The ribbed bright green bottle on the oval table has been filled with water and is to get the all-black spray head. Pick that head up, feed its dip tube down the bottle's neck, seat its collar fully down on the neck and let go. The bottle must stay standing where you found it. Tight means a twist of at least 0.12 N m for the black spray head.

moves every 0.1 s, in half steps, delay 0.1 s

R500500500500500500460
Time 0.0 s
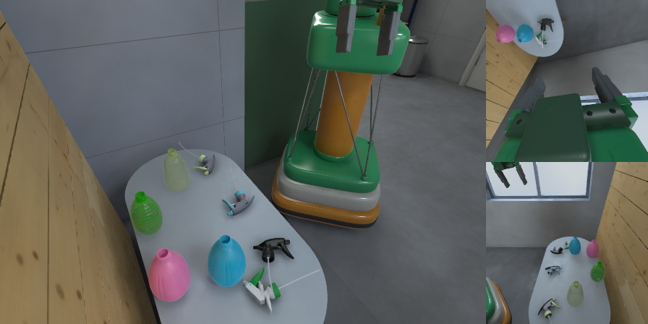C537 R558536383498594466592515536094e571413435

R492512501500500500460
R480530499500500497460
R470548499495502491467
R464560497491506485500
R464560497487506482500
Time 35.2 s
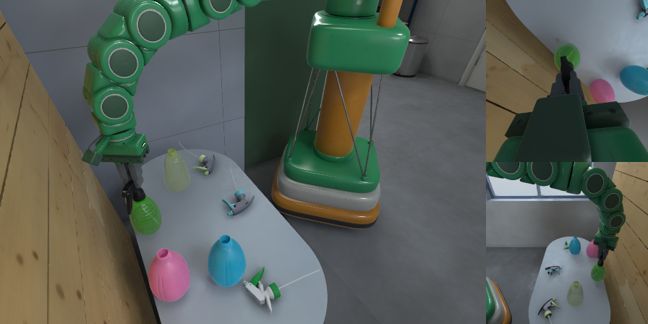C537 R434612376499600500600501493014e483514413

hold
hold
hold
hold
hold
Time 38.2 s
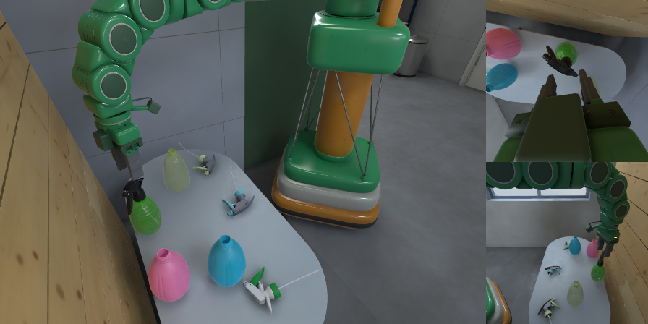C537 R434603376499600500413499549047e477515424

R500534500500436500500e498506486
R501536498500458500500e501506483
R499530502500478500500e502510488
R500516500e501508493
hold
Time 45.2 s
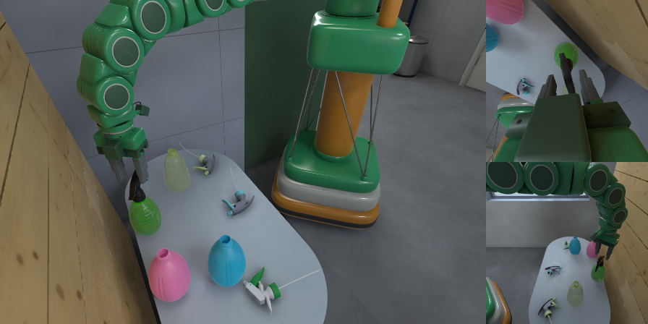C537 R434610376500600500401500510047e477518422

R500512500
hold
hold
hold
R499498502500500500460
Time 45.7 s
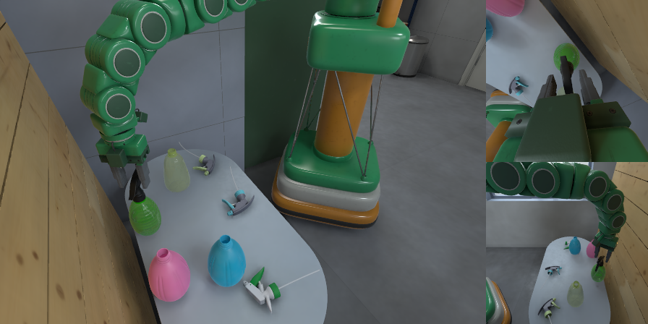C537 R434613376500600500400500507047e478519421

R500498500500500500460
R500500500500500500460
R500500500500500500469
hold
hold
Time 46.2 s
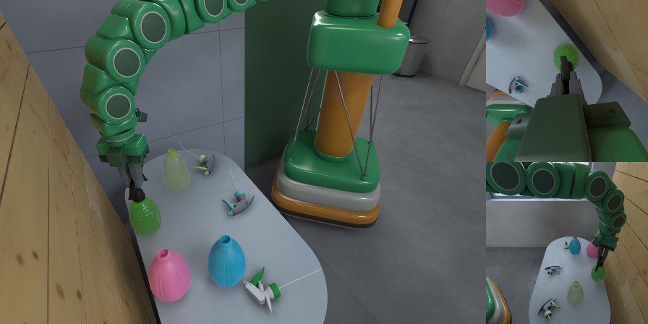C537 R434613376500600500400500506014e478519421

hold
R500504500
R500512500e502502494
R500516500500510500500e503494487
R502518501499526502500e504492485
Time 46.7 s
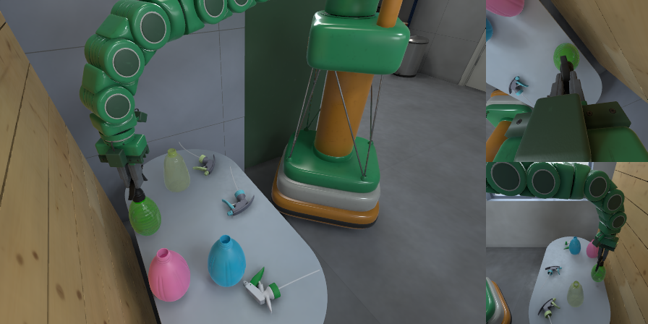C537 R434613376500600500400500507014e478518420

R502520501499552502500e506498487
R502520501499582502500
R500522500499598502500
R500522500499596502500
R500522500499592502500
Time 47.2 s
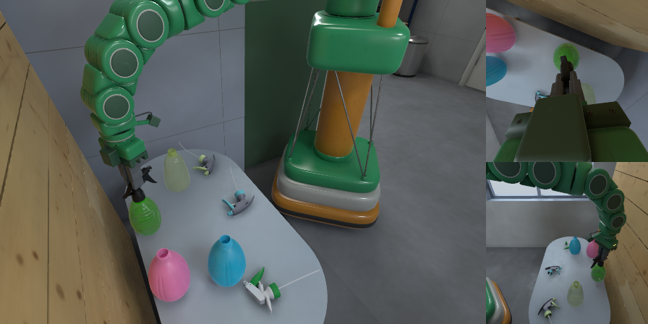C537 R434613376500600501425500566014e480515416

R500524500499598502500
R500524500499606502500
R502524501500608503500
R502526501500608503500
R500526503500606503500
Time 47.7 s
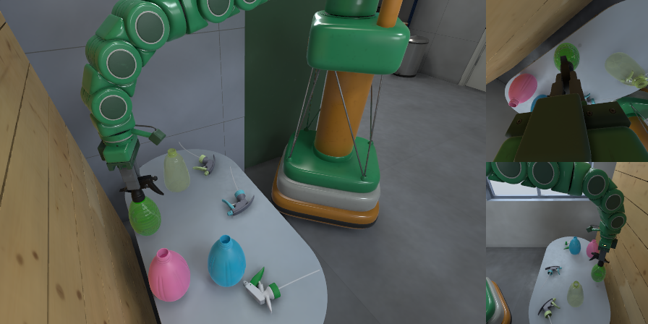C537 R434613376501600500510500600014e483517413

R500526503500602503500
R500528503500594503500e498516503
R499528504502584501500e487502507
R501526506502576501500e493512505
R501526506502568501500e504526501
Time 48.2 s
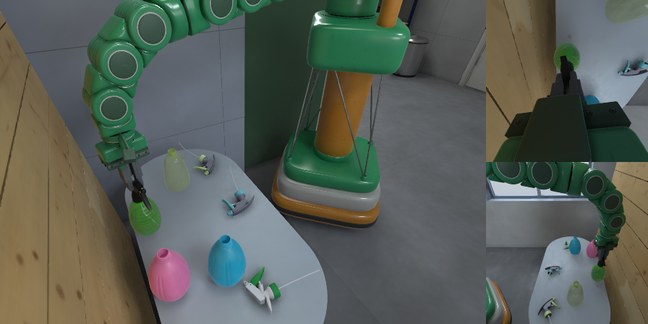C537 R434613376500600500582500557014e483516413

R501526506500560500500e500524503
R503526505501554498500e499524504
R505526504501548498500
R505526504500540500500
R505526504500522500500
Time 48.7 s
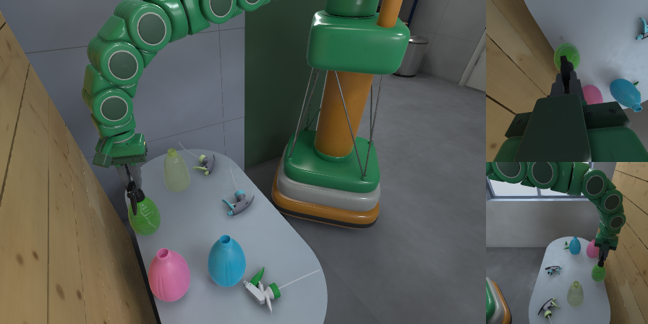C537 R433613376499600500599501510014e484516413

R505526504501508498500
hold
hold
hold
hold
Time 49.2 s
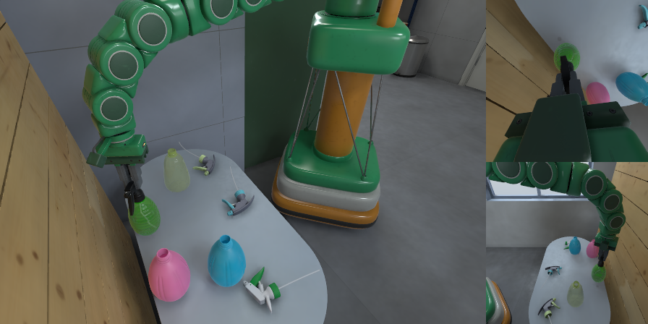C537 R433613376499600500600501504014e484517412

hold
hold
hold
hold
hold
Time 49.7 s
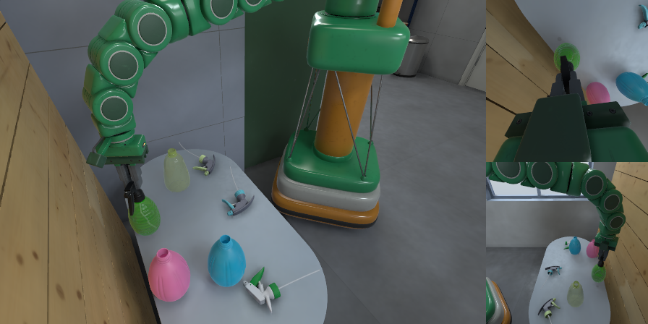C537 R433613376499600500600501504014e484517412

hold
hold
hold
hold
hold
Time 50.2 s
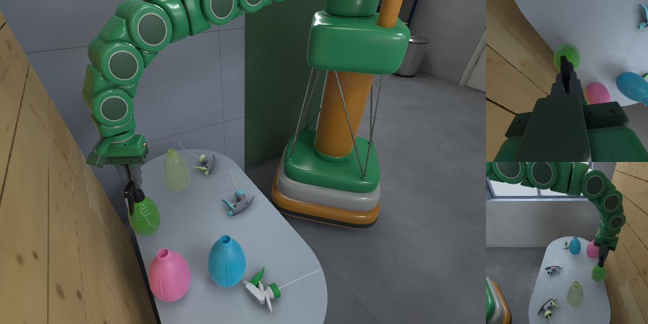C537 R433613376499600500600501504014e484517412

hold
hold
hold
hold
hold
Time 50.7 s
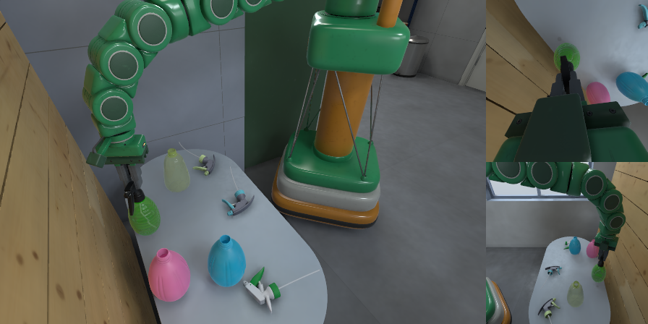C537 R433613376499600500600501504014e484517412

hold
hold
hold
hold
hold
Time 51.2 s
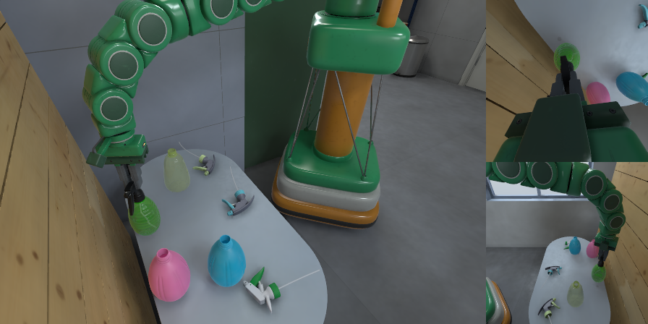C537 R433613376499600500600501504014e484517412

hold
hold
hold
hold
hold
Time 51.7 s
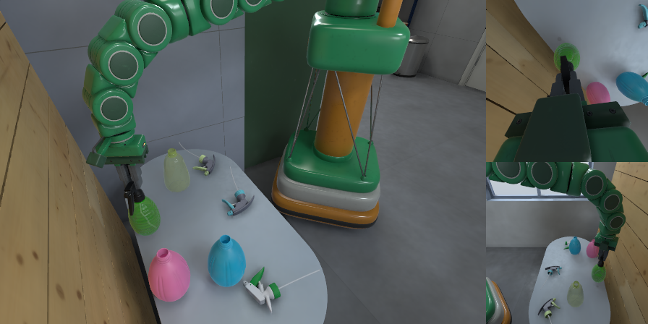C537 R433613376499600500600501504014e484517412

hold
hold
hold
R505518504
R505510504
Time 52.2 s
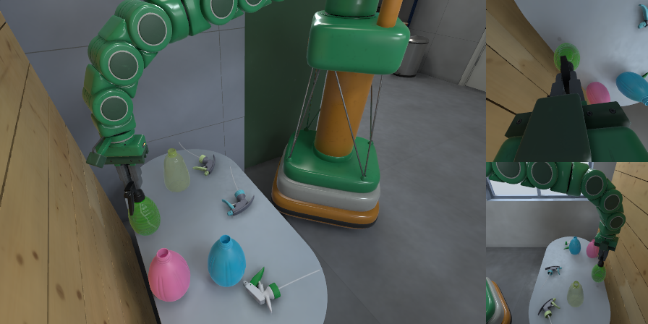C537 R433613376499600500600501504014e484516412

R505506504
R503502502
hold
R501500498
hold
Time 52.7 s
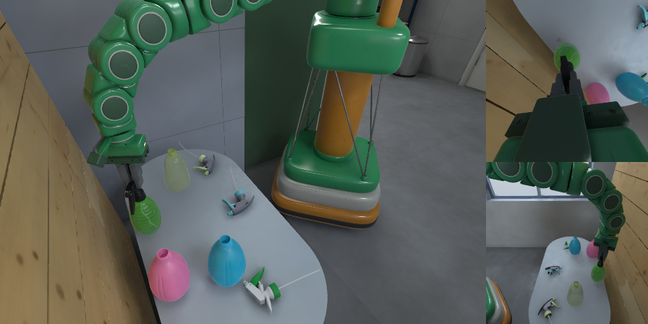C537 R434613376500600500600500504014e484516412

hold
hold
R500500500500500500540
R500500500500500500540
R500500500498500499540
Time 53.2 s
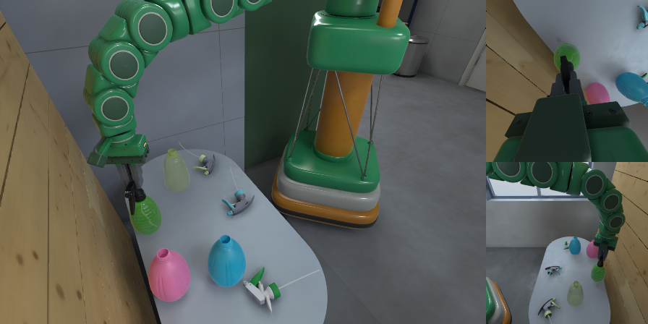C537 R434613376499600500600501504026e484516412

R500500500498500499526
R500500500500500500500
hold
R500498500
R500492503
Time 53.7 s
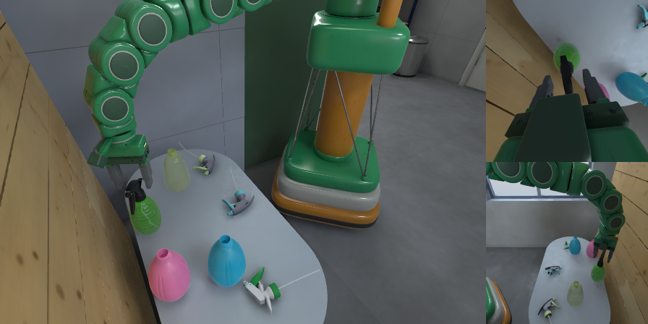C537 R434613376500600500600500504060e484516412

R500482503
R503468502
R506454505502500501500
R513446513500500503500e514426498
R519444518498500503500e518416504
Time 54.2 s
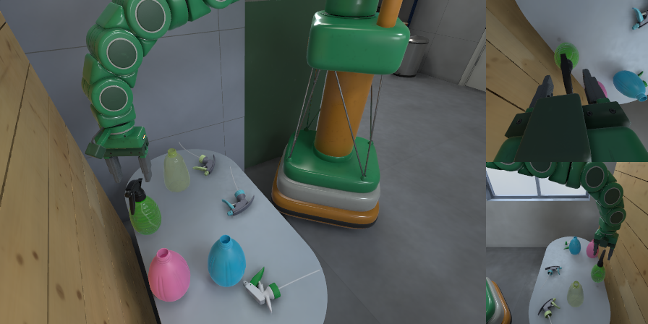C537 R435605378499600500600501504060e485503412

R521452519496500505500
R518462516493500509500
R516472512489500514500
R518478516488500516500
R518478519485500519500
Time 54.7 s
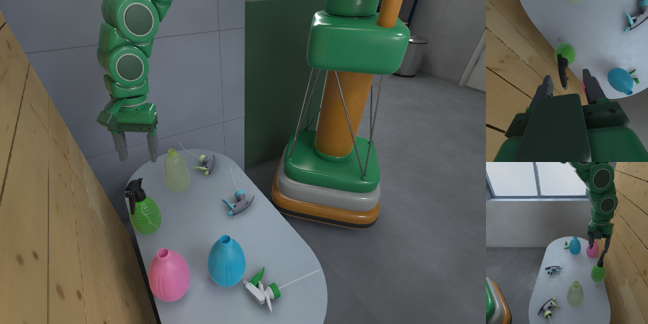C537 R440595382490599493599511504060e489482418

R519482521484500518500
R522480520482500519500
R522482520483500522500
R523486516485500516500
R517488514488500511500
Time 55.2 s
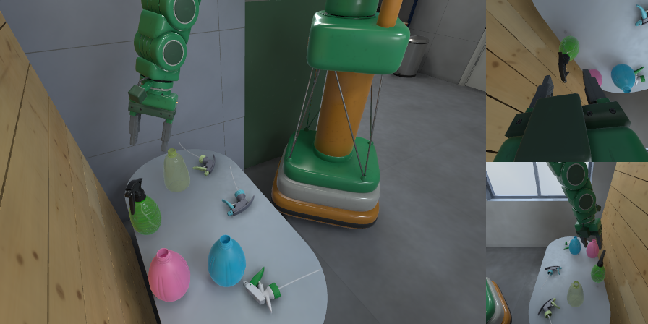C537 R446590387471593477596529500060e493470428

R513492513490500510500
R514494514490500510500
R519496515490500510500
R516494515490500510500
R518496519493500509500
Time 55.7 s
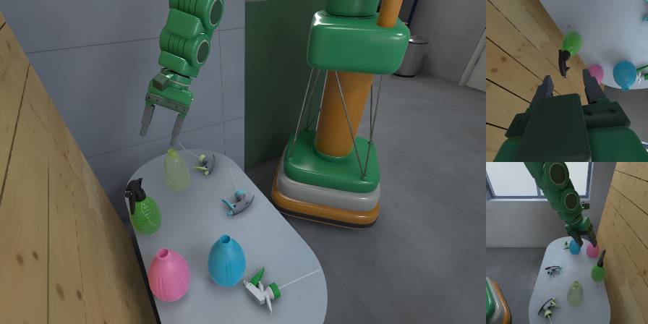C537 R451588390462587469592539497060e501467427

R518494519495500506500e519494505
R511496512
hold
hold
hold
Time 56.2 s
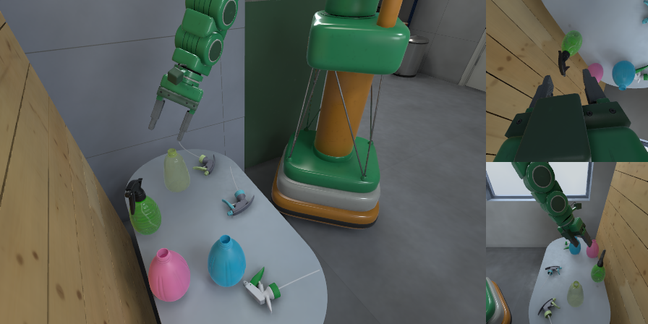C537 R453587394459584466590542495060e504467428

hold
R503500500
R504500498
hold
hold
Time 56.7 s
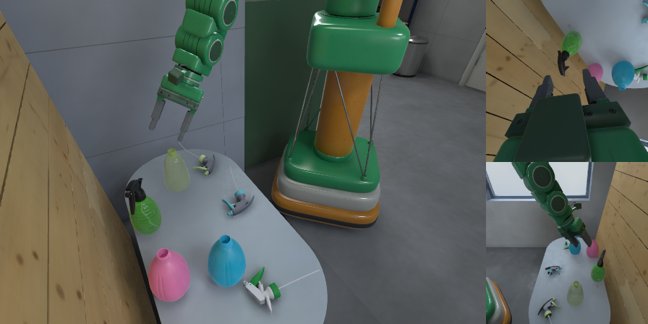C537 R454587393459585466591542496060e504467428

hold
hold
hold
R500500500
hold
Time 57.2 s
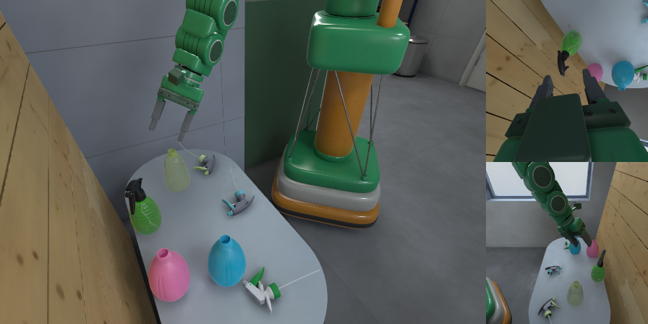C537 R454587393459585466591542496060e504467428

hold
hold
hold
hold
hold
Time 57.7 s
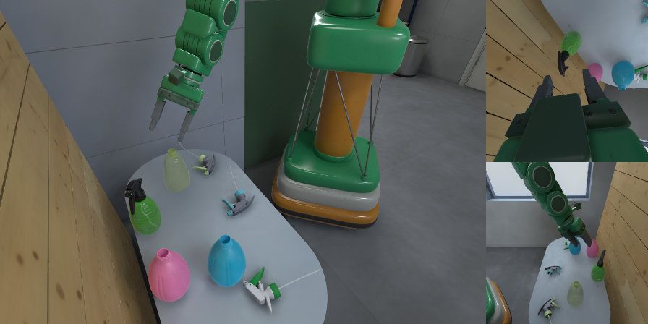C537 R454587393459585466591542496060e504467428

hold
hold
hold
hold
hold
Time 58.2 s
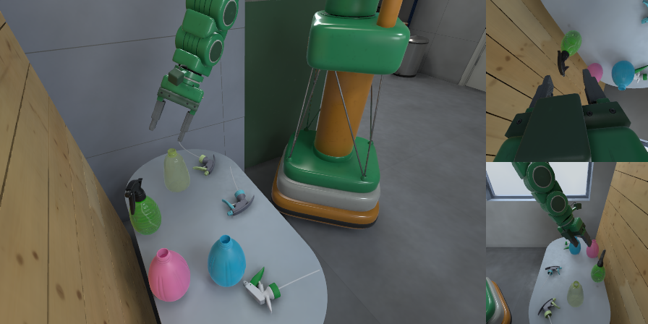C537 R454587393459585466591542496060e504467428

hold
hold
hold
hold
hold
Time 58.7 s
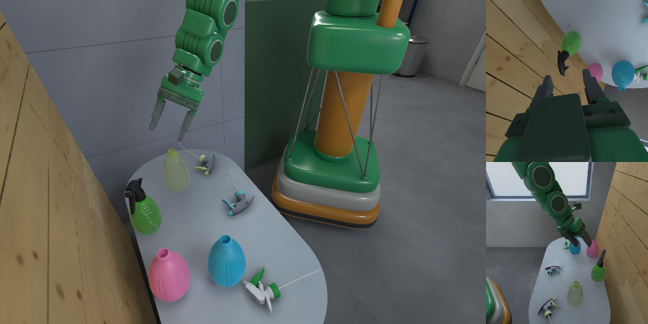C537 R454587393459585466591542496060e504467428

done
